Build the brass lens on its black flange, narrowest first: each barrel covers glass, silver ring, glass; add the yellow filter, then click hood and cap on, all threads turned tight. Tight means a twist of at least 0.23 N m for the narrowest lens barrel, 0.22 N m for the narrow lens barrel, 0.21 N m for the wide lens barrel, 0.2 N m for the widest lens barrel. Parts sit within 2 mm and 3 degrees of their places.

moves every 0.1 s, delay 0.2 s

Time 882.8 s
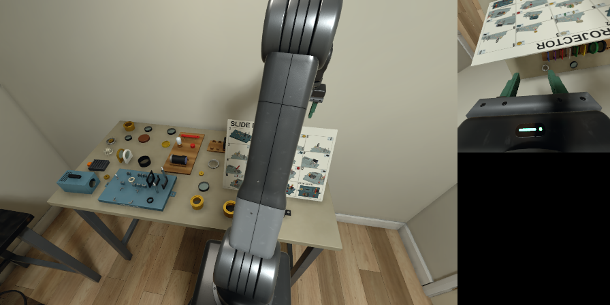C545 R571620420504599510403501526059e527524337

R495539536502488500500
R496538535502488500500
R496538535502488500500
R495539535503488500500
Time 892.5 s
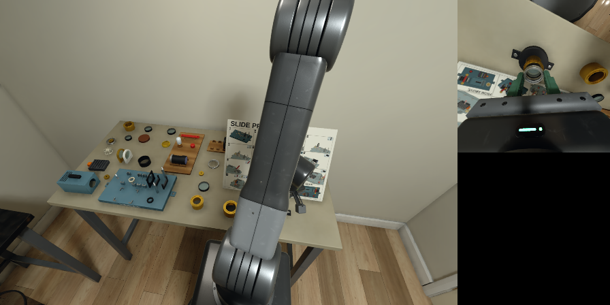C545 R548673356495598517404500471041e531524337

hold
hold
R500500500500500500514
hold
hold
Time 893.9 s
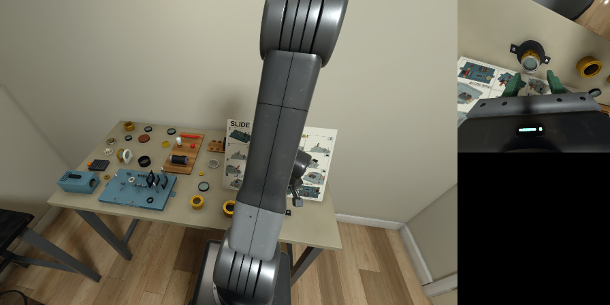C545 R544666359496599515404501474055e525521332

R463477531499503500500
R462478531498503500500
R462478531498503500500
R463479532498503500500
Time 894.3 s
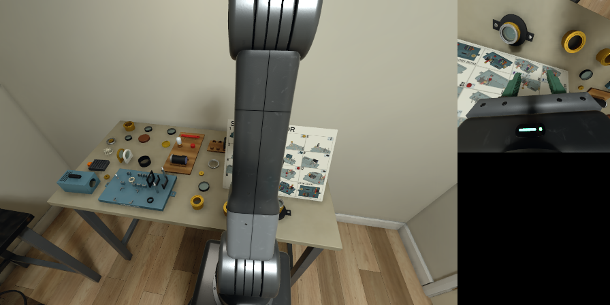C545 R529655372498599513402501478055e513516324

R464479531498503500500
R465480529499502500500
R473484523499502500500
R482490515
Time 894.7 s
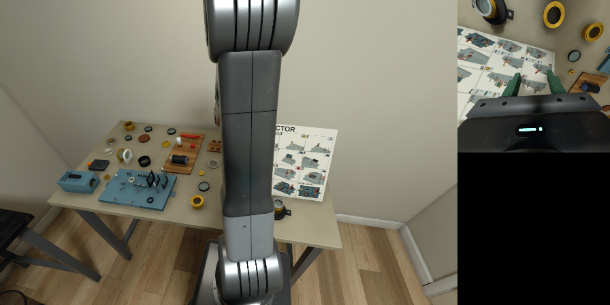C545 R513646386500600509402501482055e506516322

R491495507
R498498501500500501500
hold
hold
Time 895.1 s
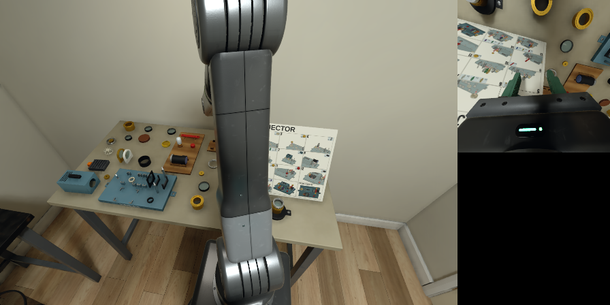C545 R506642392500600508401501484055e503516323

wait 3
R501499498
hold
R501500499
hold
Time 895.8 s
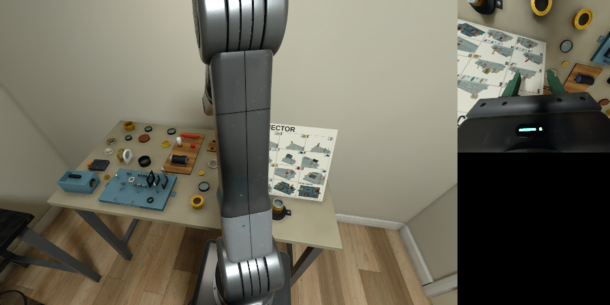C545 R506642392499600508401501484055e503516323

hold
B500502500
B500509500
B500519500
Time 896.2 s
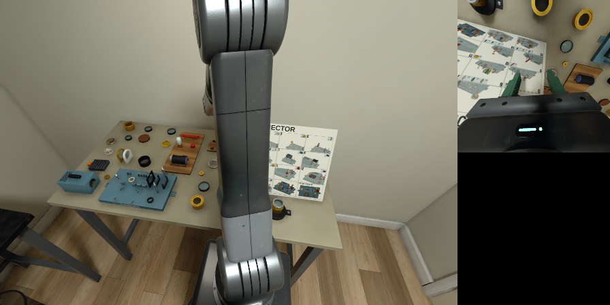C545 R507642392499600508401501484055e503516323

B500529500
B500538499
B500545499
B500552500
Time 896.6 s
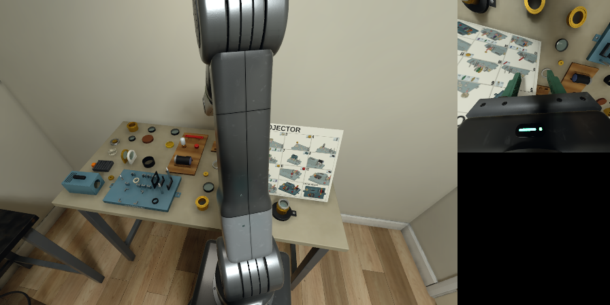C545 R506642392499600508401500484055e502516323

B500558500
B501562499
B501565499
B500566499
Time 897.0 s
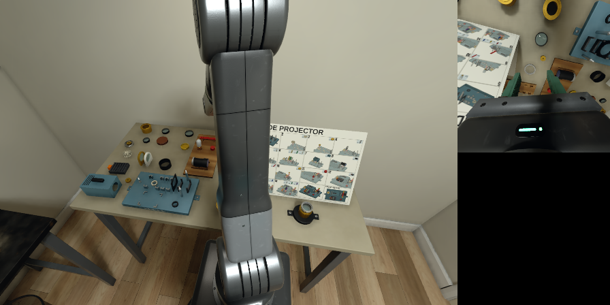C545 R506642392499600508401501484055e503516323

B500566499
R500499499 B500565500
B500562500
B500558499
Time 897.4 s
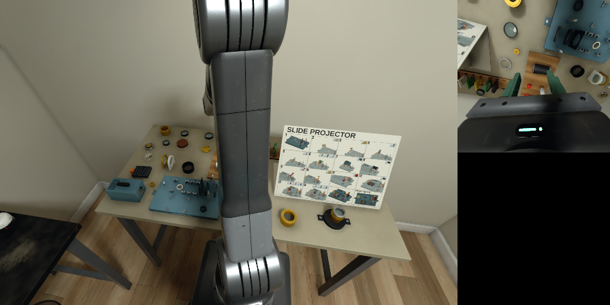C545 R507642392499600508401501484055e503516323

B500552499
B500545500
B500538500
B500529500
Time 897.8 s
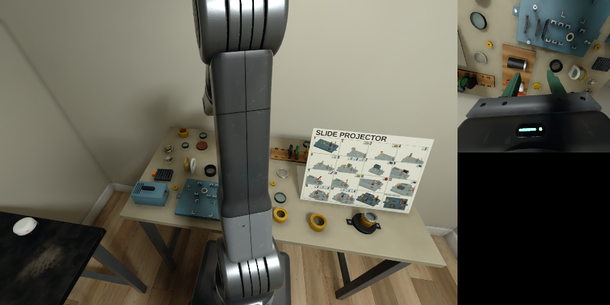C545 R507642392500600508401501484055e504516323

B500519500
B500510500
hold
hold
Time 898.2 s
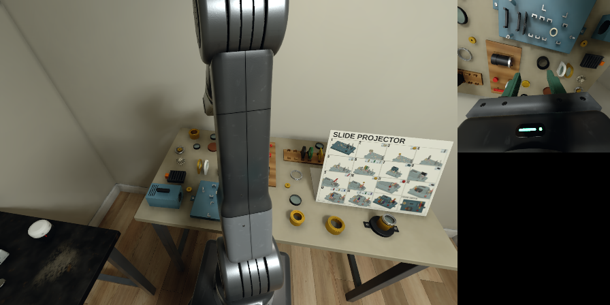C545 R507642392500600508401501484055e504516323

hold
hold
R495503506500501500500
R488508514
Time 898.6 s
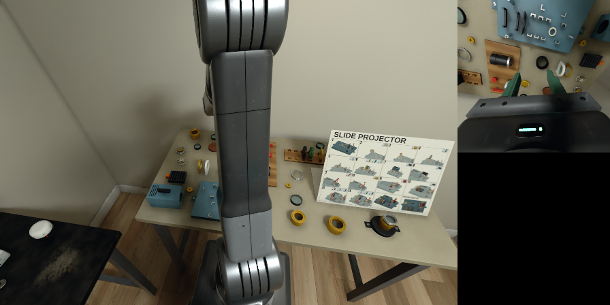C545 R506642392499600508401501484055e503516323

R480514525499502500500
R474518533498503500500
R470521537498503500500
R469521538499503500500
